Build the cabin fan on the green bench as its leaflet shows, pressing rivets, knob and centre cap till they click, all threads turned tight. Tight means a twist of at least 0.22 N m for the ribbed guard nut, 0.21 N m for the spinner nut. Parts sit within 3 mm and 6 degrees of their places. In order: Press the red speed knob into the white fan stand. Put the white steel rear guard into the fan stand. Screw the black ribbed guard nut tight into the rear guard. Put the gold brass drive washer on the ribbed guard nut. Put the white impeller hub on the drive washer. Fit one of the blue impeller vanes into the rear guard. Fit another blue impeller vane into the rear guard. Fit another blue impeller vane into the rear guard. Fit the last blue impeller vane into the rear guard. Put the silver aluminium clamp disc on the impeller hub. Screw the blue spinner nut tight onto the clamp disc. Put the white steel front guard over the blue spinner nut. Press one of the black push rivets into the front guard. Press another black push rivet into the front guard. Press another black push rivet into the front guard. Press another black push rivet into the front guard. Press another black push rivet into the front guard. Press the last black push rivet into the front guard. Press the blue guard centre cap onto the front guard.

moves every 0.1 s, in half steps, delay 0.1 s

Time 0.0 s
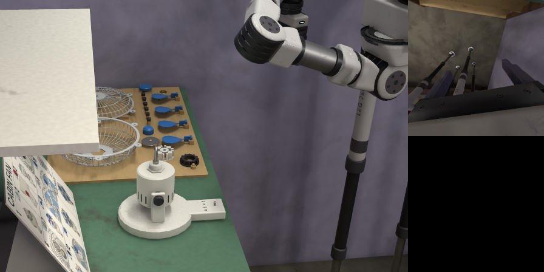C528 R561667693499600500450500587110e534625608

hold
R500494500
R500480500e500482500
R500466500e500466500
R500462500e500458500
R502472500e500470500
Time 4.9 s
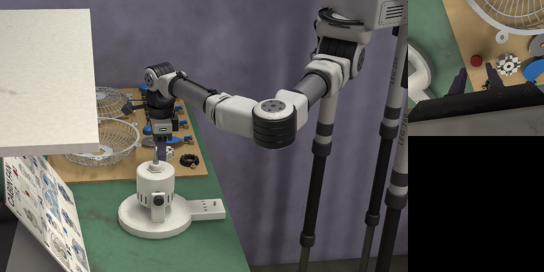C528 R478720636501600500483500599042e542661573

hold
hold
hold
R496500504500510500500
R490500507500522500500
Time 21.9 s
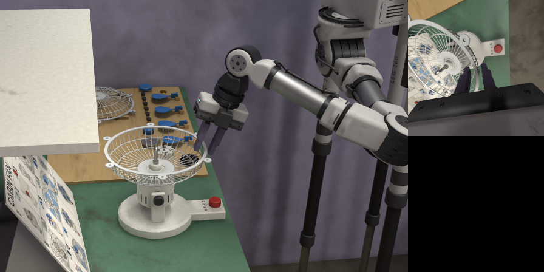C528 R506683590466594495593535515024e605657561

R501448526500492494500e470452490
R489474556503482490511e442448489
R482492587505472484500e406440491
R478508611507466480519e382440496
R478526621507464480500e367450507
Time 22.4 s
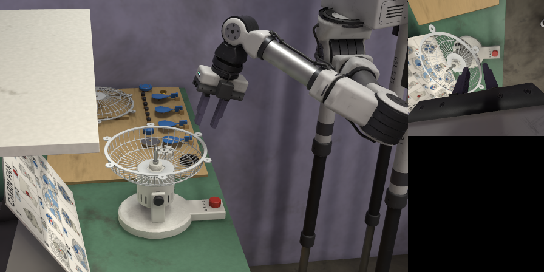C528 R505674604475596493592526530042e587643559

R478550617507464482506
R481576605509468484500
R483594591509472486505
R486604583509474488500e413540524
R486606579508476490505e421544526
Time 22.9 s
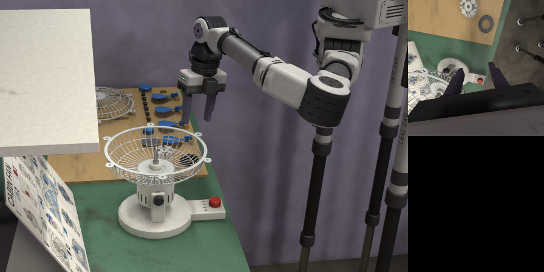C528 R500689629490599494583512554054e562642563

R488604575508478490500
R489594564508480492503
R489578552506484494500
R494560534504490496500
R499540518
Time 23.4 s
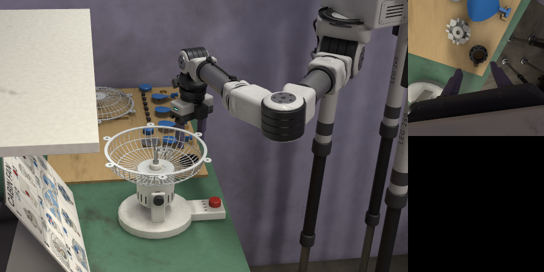C528 R497714647499600499572501570062e545655570

R500522504
hold
hold
hold
R500500500
R500502500
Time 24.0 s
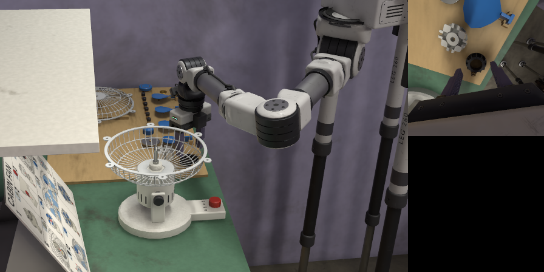C528 R497720649500600500570500571062e544659572

R500508500
R500516500e500502500
R500526500e500504500
R502532502
R500526502
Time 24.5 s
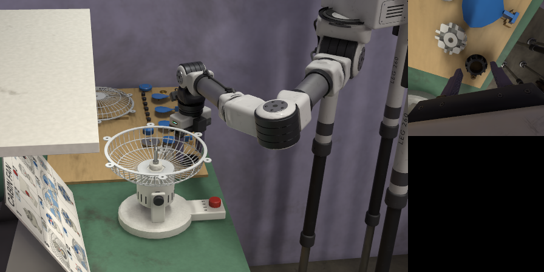C528 R497724649500600500570500571062e544660572

R500516500500500500474
R500508500
hold
hold
hold
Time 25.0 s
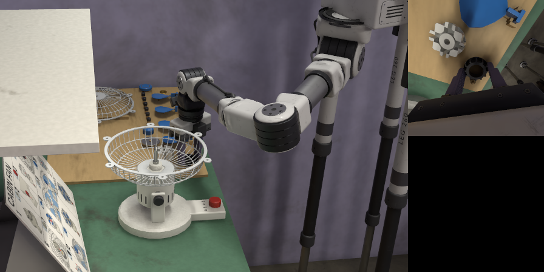C528 R497727649500600500570500571049e544662572

hold
R500496500
R500484500
R500466498
R498444496500496500500
R496426492500488500500
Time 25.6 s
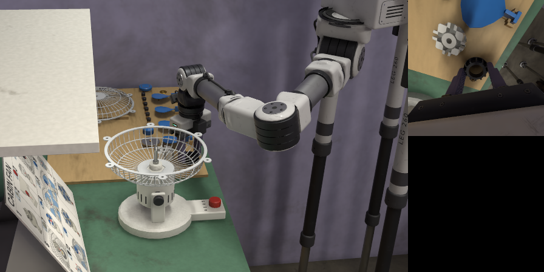C528 R497723649499600500570500571048e544659571

R493420478500468498500e513458487
R490420461500446498500
R486414451500430500500
R485408447500424500500
R485406445500422500500
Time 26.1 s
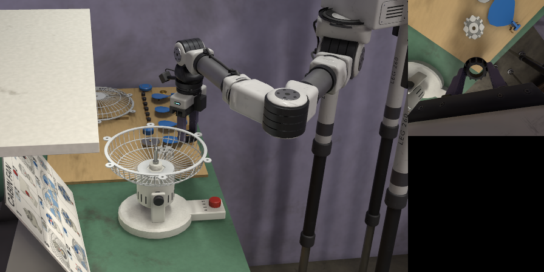C528 R494701640499600500535500594048e549649568

R485406443500420498500e526440491
R485412445500420498500e526436493
R485422445498422500500
R485440445498422500500
R485458445500422500500
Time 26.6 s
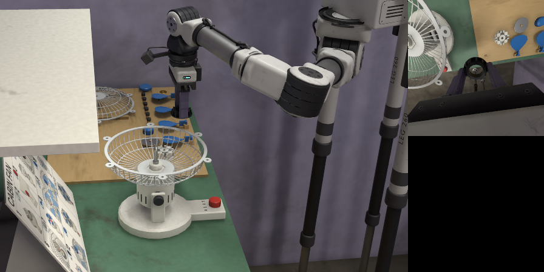C528 R491680628499600500472500596048e555637566

R485476445500422500500e526472495
R485488445500422500500e524472497
R485496445498420500500
R485500445498420500500
R485500445500422500500
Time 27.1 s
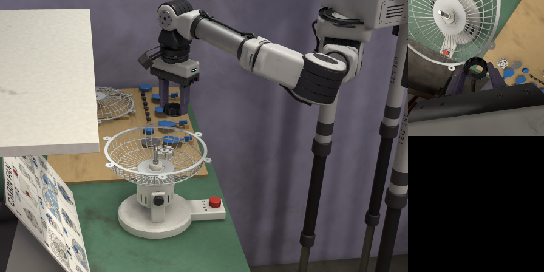C528 R487674614500600500416500554048e561630565

R485500445500422500500e516484499
R487502445500422500500e514480501
R487500445498422500500
R485500447498422500500
R485500447500422500500
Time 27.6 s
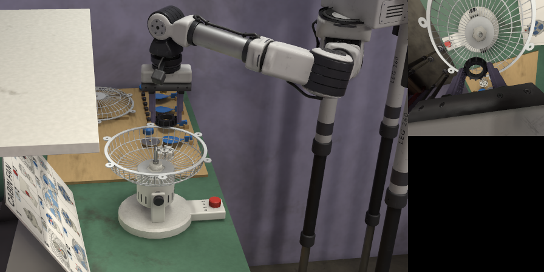C528 R482674598500600499402500478048e565626565

R487502447500424500500e506486502
R488504451498428500500e508484502
R490516461498444500500e504496500
R493536474498462500500e502512496
R497556488500480500500e500522494
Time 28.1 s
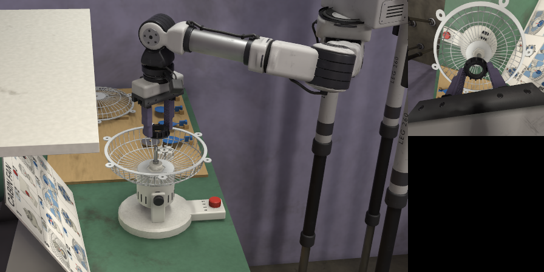C528 R479675587501600500430500429048e566624565

R498562496
R500550500
R500532502
R500516500
hold
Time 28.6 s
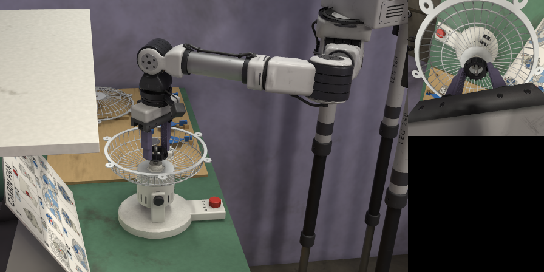C528 R478687585501600500436500423048e566630564

hold
hold
R500510500
R498520500
R498522500
R498518500
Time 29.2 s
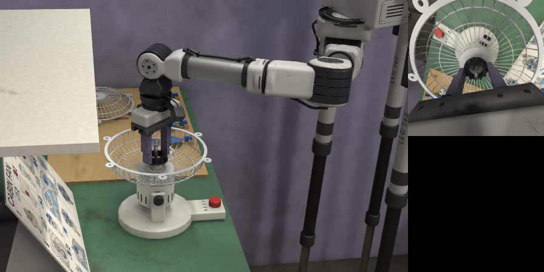C528 R478690585501600500436500423048e566631563

R500514500
R500512500500508500500
R500508500500548500500e500502500
R500502500500592500500e502510498
R498502500502618500500e498516498
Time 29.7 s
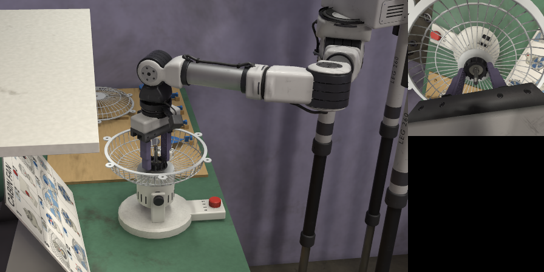C528 R478693585500600499421500439048e565634563

R498502500502622500500
R498502500502622500500e500516498
R498502500502622500500
R498502500502622500500e500514498
R498502500502622500500
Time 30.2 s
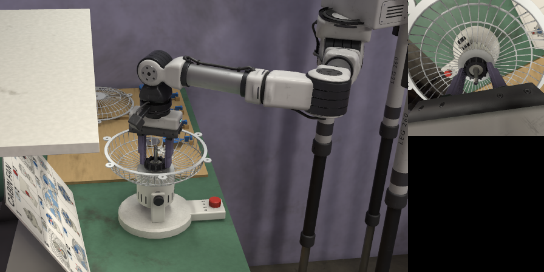C528 R478693585500600499405500532048e565637562

R498502502502622500500e496510500
R498502502502622500500
R498502502502622500500e498510500
R498502502502622500500
R500502502502622500500e498508500
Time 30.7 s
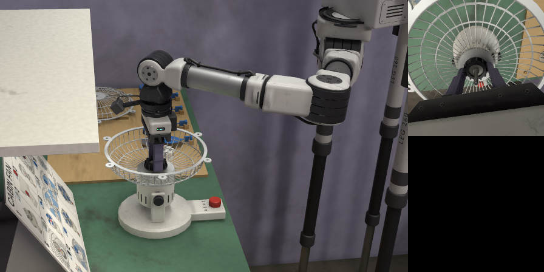C528 R478694585499600499485501599048e565640562

R500502502502622498500
R500502502502622498500e498508500
R500502502504622498500
R500502502504622498500e498510500
R500502502504622498500
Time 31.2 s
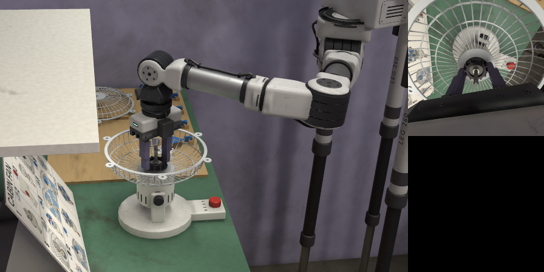C528 R478694585499600499587501549048e565643562

R500502502502622498500e498508500
R500502502502622498500
R500502502502622498500e494502502
R500502500502622498500
R500502500502622498500e494502502
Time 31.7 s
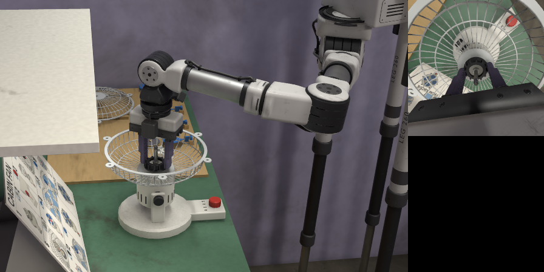C528 R478694585499600500589501454048e565645562

R500502500500622498500
R500502500500622500500e498506500
R500502500502614500500
R500502500500572500500
R500502500500528500500
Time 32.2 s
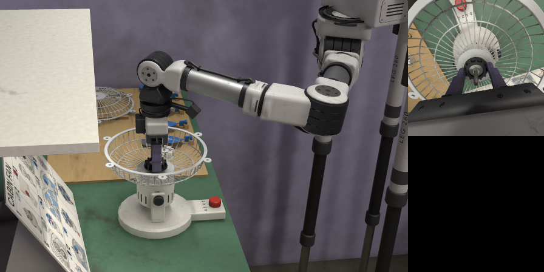C528 R478694585500600500494500400048e565647562

hold
hold
R500502502500500500512
hold
hold
R500502500
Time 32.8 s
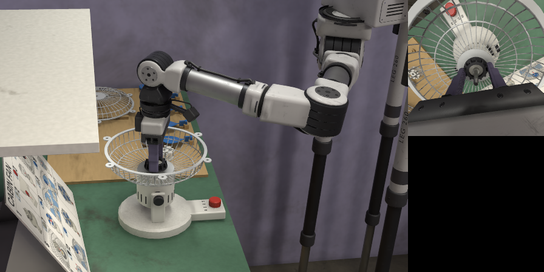C528 R478694585500600500489500401059e565647562

R500500500500492500500
R500500500500450500500
R498498500500406500500
R498500500500382500500
R498500500500378498500
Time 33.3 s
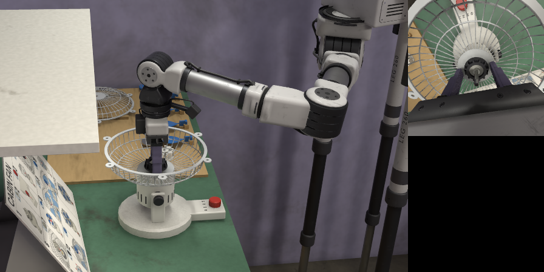C528 R478694585500600500533500406060e565648562

R500500500498376498500
R500500500498376500500
R500500500498378500500
R500500500500378500500
R500500500500376500500
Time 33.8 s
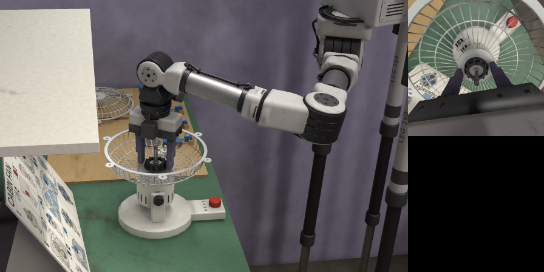C528 R478694585500600500599500487060e564652562

R500500500498376500500
R500500500498378498500
R500500500500378498500
R500500500500376500500
R500500498498376500500
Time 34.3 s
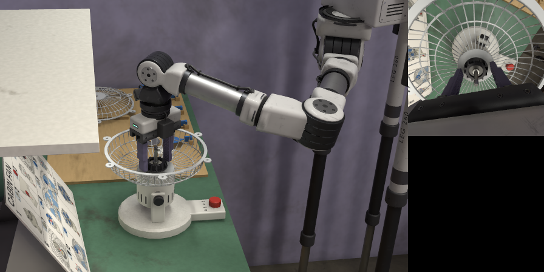C528 R478694585500600500556500583060e564656563

R500500500498378500500
R500500500500378500500
R500500500500378500500
R500500500500376500500e515406489
R500502500500376498500e520334491
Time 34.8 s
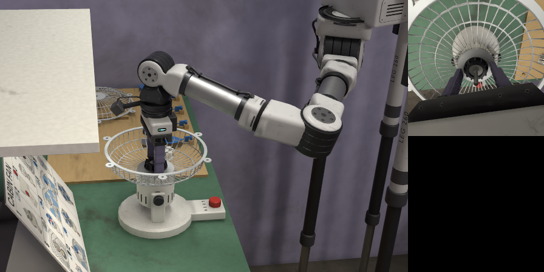C528 R478694585499600500451500587060e564653562

R504496496498376498500
R502498500500378500500e502458504
R498500500500378500500
R500500498500376500500e500484502
R500500500500376500500
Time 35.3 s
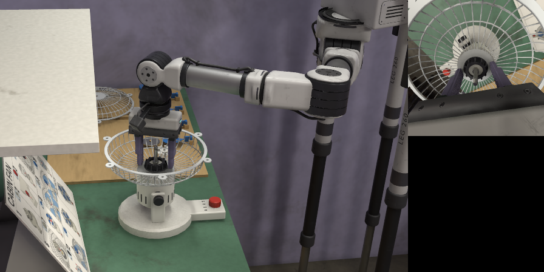C528 R478694585500600499400500506060e565637563

R500500498498376500500e502484502
R500500500498386500476
R500498500500426500500
hold
hold
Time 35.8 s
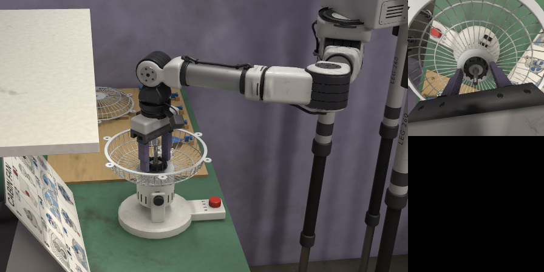C528 R478694585501600500439500421060e565634563

hold
R500502500
R500502500500508500500
R500502500500548500500e500500500
R500502500500594502500
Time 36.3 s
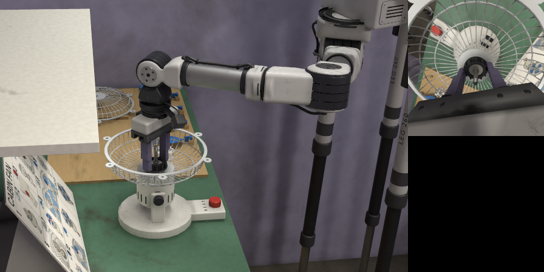C528 R478694585501600500437500423049e565634563

R500502500500618502500e500512498
R500502500500624502500
R500502500502624502500e500512498
R500502500502624500500
R498502500502624500500
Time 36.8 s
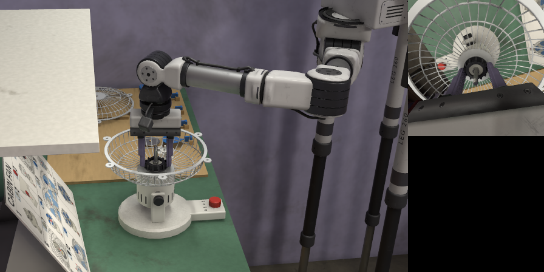C528 R478694585500600499400500506049e565637563

R498502500502624500500e500518498
R498502500502624500500e504508498
R498502500502622500500
R498502500504622500500e504510498
R498502500504624500500
